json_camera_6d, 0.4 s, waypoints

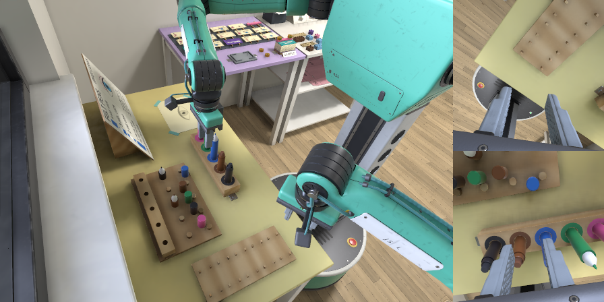R -61 -35 809, -7 69 73, -46 -67 58, 34. L 160 151 608, 2 57 82, -84 -43 32, 40. Base. Camera 733, 8 -69 -72
{"right": {"position": [-0.061, -0.035, 0.809], "rotation": [-0.884, 0.294, -0.364, -0.463, -0.666, 0.585], "gripper": 0.034}, "left": {"position": [0.160, 0.151, 0.608], "rotation": [-0.539, 0.699, -0.469, -0.842, -0.433, 0.322], "gripper": 0.040}, "base": [0.000, 0.000, 0.000]}

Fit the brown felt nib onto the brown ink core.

{"right": {"position": [-0.145, 0.104, 0.775], "rotation": [-0.883, 0.288, -0.369, -0.462, -0.667, 0.584], "gripper": 0.034}, "left": {"position": [0.160, 0.152, 0.608], "rotation": [-0.540, 0.699, -0.469, -0.842, -0.434, 0.322], "gripper": 0.040}, "base": [0.000, 0.000, 0.000]}
